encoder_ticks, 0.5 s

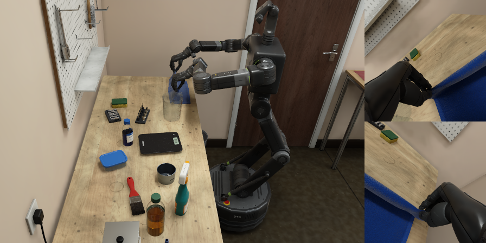R joints 40 58 -43 106 45 -57 30, 529 -299 249, 17 2 -99, 97 18 17, 0, tips 14 36 125, 21 50 126, 3 50 126, -12 47 122, -27 49 110. L joints 78 11 -95 99 31 -91 97, 490 -37 250, 16 2 -99, -98 -11 -16, 0, tips 15 -35 125, 21 -51 126, 4 -49 125, -12 -47 122, -28 -49 109. Torso joints 389. Base. Camera 351 1796 1242, 4 -83 -56, -99 -8 5
2503,2706,1564,3250,2555,1404,2390,0,14,36,125,21,50,126,3,50,126,-12,47,122,-27,49,110,2940,2172,970,3176,2404,1017,3155,0,15,-35,125,21,-51,126,4,-49,125,-12,-47,122,-28,-49,109,389,0,0,2048

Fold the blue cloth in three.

2182,2794,1652,3367,2194,1647,2664,0,19,67,111,19,33,117,5,41,121,-12,47,122,-27,49,110,2861,2113,817,3248,2184,893,3326,0,18,-65,112,19,-32,117,5,-41,121,-12,-47,122,-28,-50,109,390,0,0,2048
